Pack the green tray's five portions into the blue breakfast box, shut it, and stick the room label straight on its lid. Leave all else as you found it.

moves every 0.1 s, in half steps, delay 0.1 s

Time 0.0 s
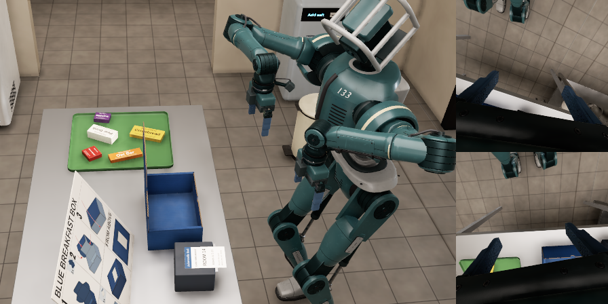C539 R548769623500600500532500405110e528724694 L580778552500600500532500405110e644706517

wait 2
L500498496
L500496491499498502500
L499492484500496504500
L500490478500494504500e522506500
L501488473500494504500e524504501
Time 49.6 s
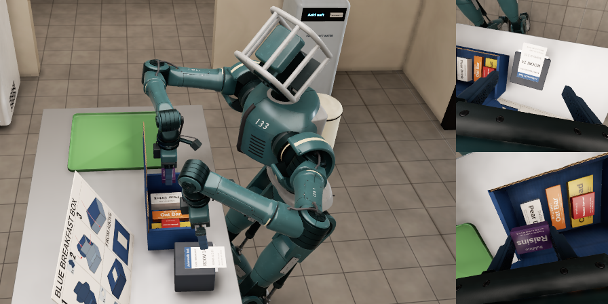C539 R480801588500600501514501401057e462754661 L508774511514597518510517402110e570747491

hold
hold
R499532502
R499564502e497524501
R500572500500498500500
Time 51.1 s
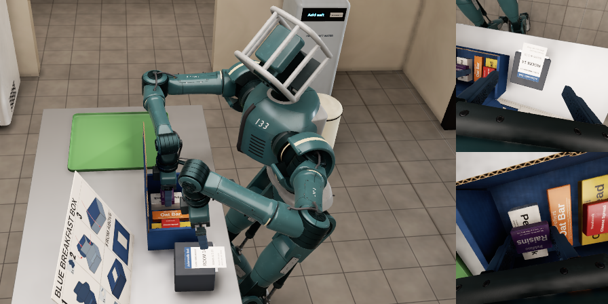C539 R479821587500600500516500401064e462763660 L508774511514597519510517402110e570747491

R500494500
R500472500
R500444500
R500422500
R500410500
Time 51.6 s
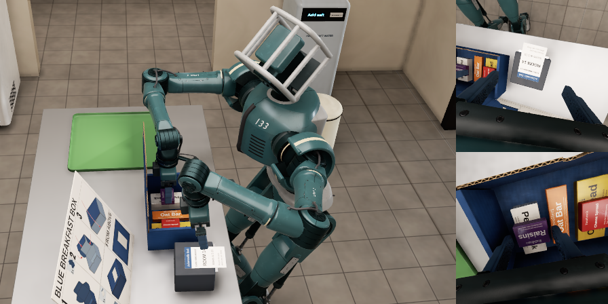C539 R479815587500600500516500401067e462760660 L508774511514597519510517402110e570747491

R500420500
R500442500
R500468500
hold
hold
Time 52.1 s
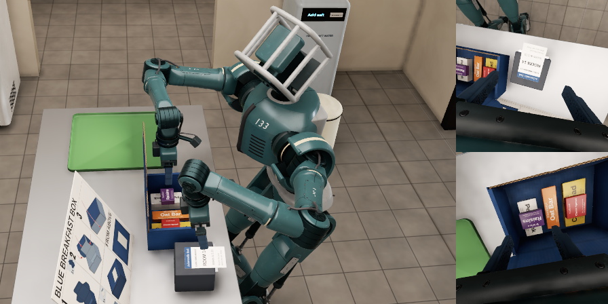C539 R479797587500600500516500401067e463751660 L508774511514597519510517402110e570747491

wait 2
B499500500
B496503498
B492509494
B486516489
B481522485
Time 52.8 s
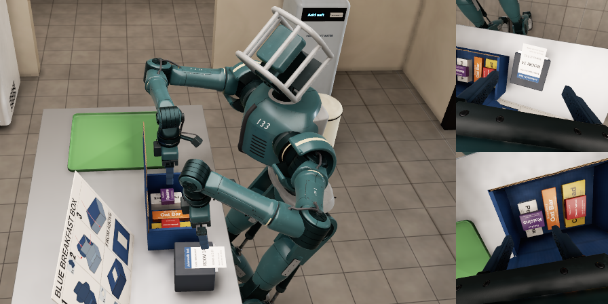C539 R482797587500600500515500401067e468751660 L509774511514597518509517402110e572747489

B476526481
B473530479
B470533477
B469536475
B468536475
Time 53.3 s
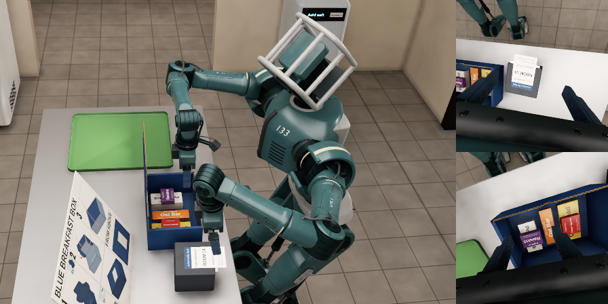C539 R498797584500600500508500400067e490751657 L520774506515597517501517401110e581747479

B469535476
B471533477
B473530479
B477526482
R500500500 B481521485
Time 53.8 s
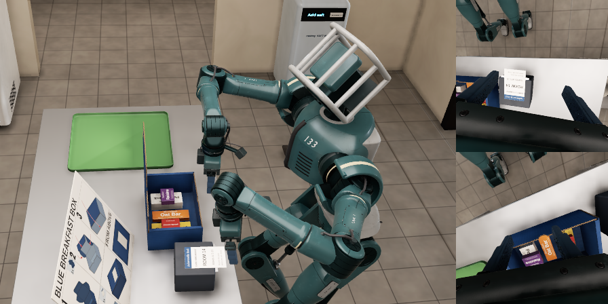C539 R514797579500600500500500400067e510751654 L530774500517597516493517402110e588747470

B486515489
B492508493
hold
hold
hold
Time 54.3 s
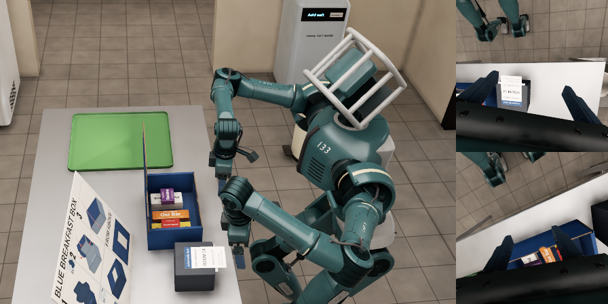C539 R521797577500600500496500400067e520751652 L534774497517597515490517402110e591747465

hold
R489492512497508496497 L487498507502488496494
R474484527496518495494 L474496516503474495484
R459476544493526492500 L460494524503462490500
R452468552491532491495 L452492527504452488488
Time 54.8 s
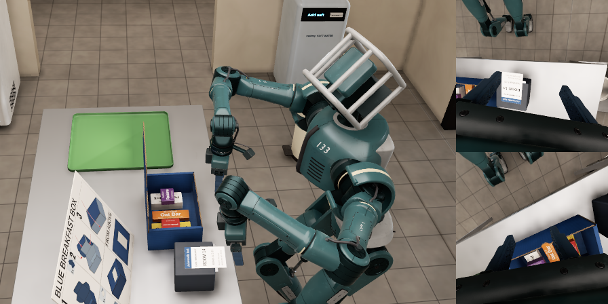C539 R518795581503600498487498401061e520751658 L530773499518597519503519402094e586746467

R447464558490538488500 L448492529504448488500
R447464558490538488496 L448492529504450488488
R446464560490538488500 L447492528506450489500
R444464559489538490495 L447492528506448489488e465486524
R444464559489538490500 L447492528504448488500e468484526
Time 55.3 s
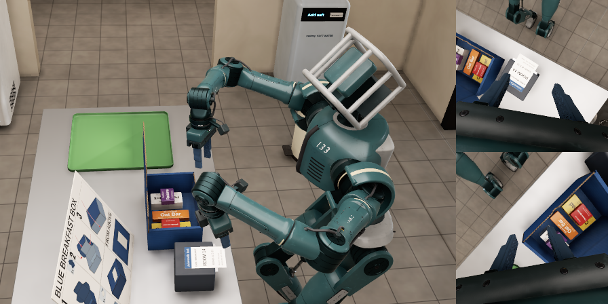C539 R505786595510599487457493410052e523751670 L517771506517594530545519413073e577744472

R443464561490538488496 L446492530504450488488e467486528
R444464559490538488500 L447492528506450489500
R442462558490538488495 L445492527506448489488
R442464555489538490500 L444494525504450488500
R437466551488540489496 L442494524504450488491
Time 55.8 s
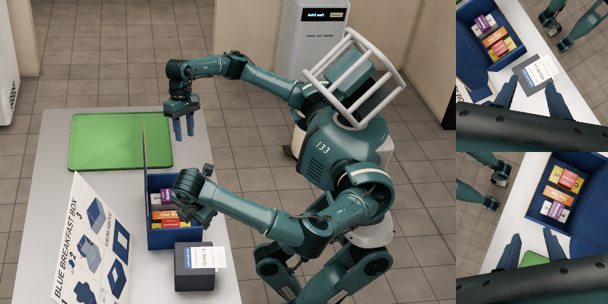C539 R488775612514595472425492435038e527750681 L501768515509590542585514449042e566741481

R432472539489540487500 L440494523506450489500
R424474528489542487500 L435494520506448489500
R417478508490542488500 L421496517504448488500
R418486493491538491500 L413498515504452488500
R435494486493530492500 L425500510502462492500
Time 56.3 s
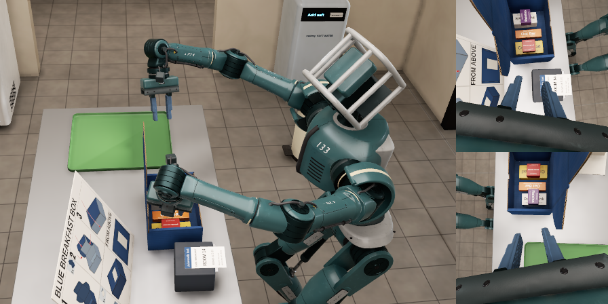C539 R470768620512590458406496465034e525748675 L485767520499588547599506490034e558740490

R457498484496520495500 L445502505501474494500
R468498483496514498500 L459500501502478496500
R479500489498510499500 L474500502501486498500
hold
R498500499
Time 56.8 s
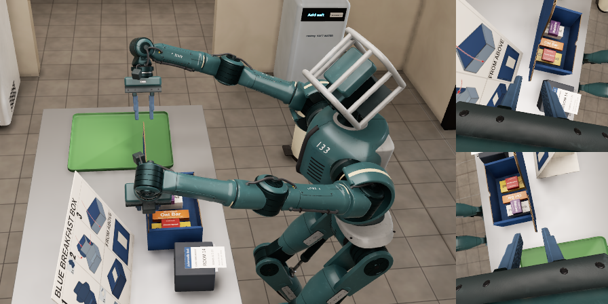C539 R458767616508587452401500484034e522745661 L471767522493587548599500516034e545741512

hold
L500500500
R501516489 L500514509
R504534475 L502530522
R506544467 L504542527
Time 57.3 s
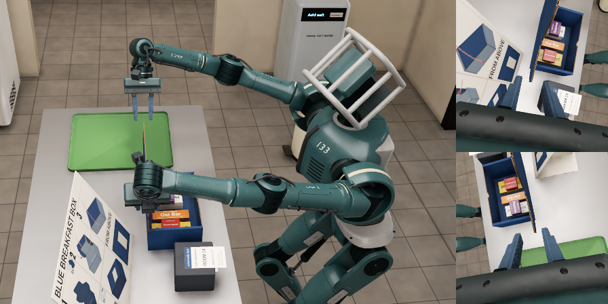C539 R458769615508587452401500484034e522745661 L471768523493588548599500516034e546741510

R506548467 L500546530
R504550471500502500500 L498548529
R503548472 L497548528
R502540479500500500466 L498538521502500501466
R501522489 L499520511
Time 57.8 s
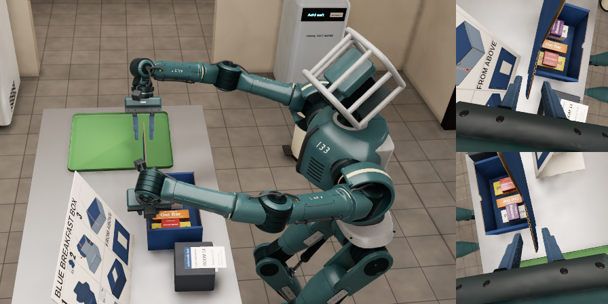C539 R459781607507588452401500485034e521753664 L471780530493588547599500516034e549746501

R502506496
hold
hold
hold
R502498501500506500500 L502500501500494500500e507490490
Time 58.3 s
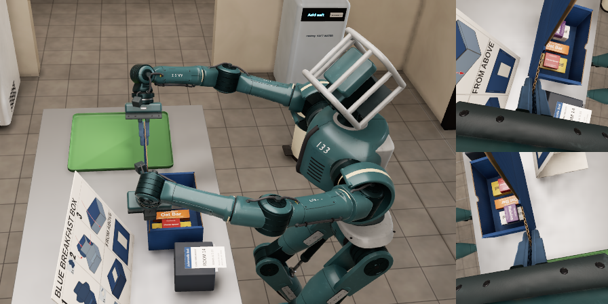C539 R460784605507588452401500485002e521755664 L471783531492587548599500516002e549747500

R508500502500524500500 L508500502500478500500
R513500500500540500500 L513500505500462500500
R519498499500548500500e519496562 L519500508500452500500
R518498496500550500500e519490553 L519500510501448498500
R519498494498552499500 L519500512501448498500
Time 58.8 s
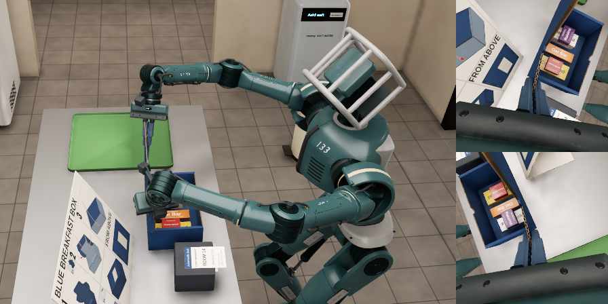C539 R463784606492588452401499515002e525755678 L473783532477587543589501545002e559743487

R517498493498552499500 L518500514501450498500
R518498491501552498500 L517500516501448498500
R517498489501552498500 L514500516502448496500
R514498487501552498500 L513500518500450496500
R513498484500550500500 L510500519499450497500e508456520
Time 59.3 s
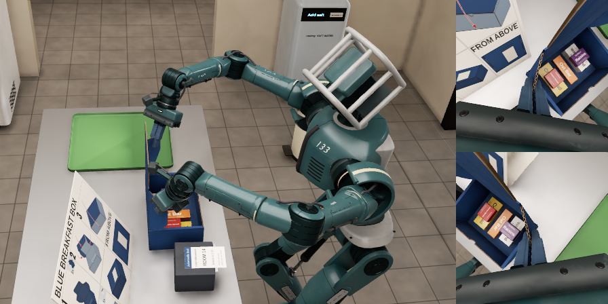C539 R467784604472587460417500556002e528752684 L477783535461587530561501579002e565737484

R513498484500550500500 L509500521501450498500e501454528
R514498482500552500500 L508502523501450498500
R511498479500552500500 L506502523502450496500
R509498478500550500500 L503502524500450496500
R506498476500548500500e490472454 L501502523500450496500
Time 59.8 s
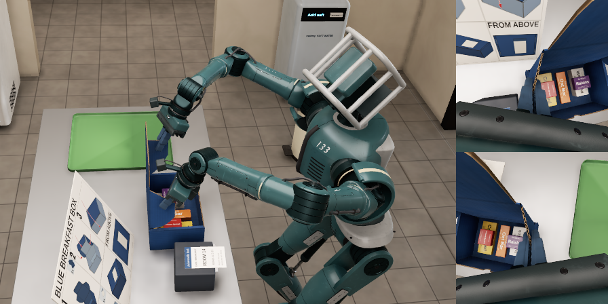C539 R470784600455587481459500591002e526746678 L479783540451587505512501599002e565723493

R508500477498544504500e491478457 L502504522500454500500
R515504481496536512500e494488472 L509510521500464509500
R523510487494522524500 L520516517499478520500e502486513
R531518493495508536500 L531524514497492532500e508504484
R533524497496500543500 L536530512496500538500e503526468
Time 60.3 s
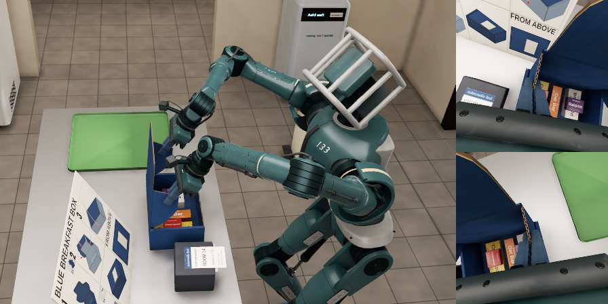C539 R474786598440580495493501600002e526743674 L482784544440579486477500597002e565718499

R533528497496496543500 L535534511496502538500e491542466
R530534498495496545500 L533538511495502540500e480544478
R530538500496496546500 L531540510495504540500e472540497
R526536498497496539500 L526540511495504536500
R520532497498498533500 L519534510496502529500
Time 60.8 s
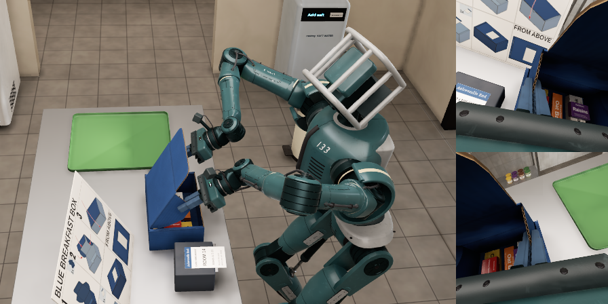C539 R483793599412546490491505599002e525750676 L490792545413545481477497597002e560728496

R516530495499498527500e488496462 L513530509496504525500
R510522494501498519500e492460455 L510522507497504514500
Re497466471 L503512506498504504500
L501504507
L500504509500504496500
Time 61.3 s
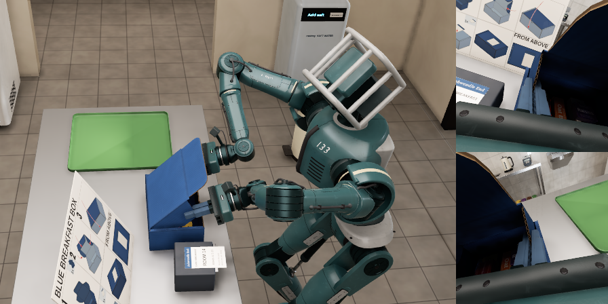C539 R486798599405528489491506599002e523748670 L493797545406528480478495597002e554735498

L500504509500504496518
hold
hold
hold
L498498499
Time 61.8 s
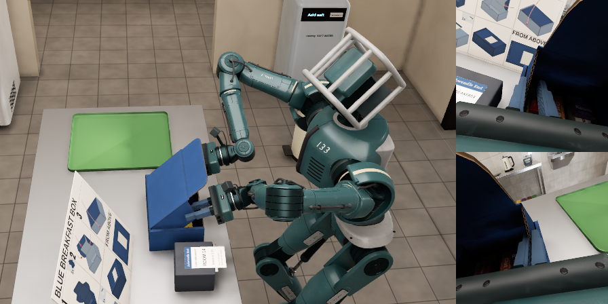C539 R486798599405528489490506599002e523747670 L493797546406529481479495598020e554735498

L517492502
L547484509500500500508e505484498
R498504499 L562480503507502490500e525474482
L555482490516506474511
L541488474525508461500
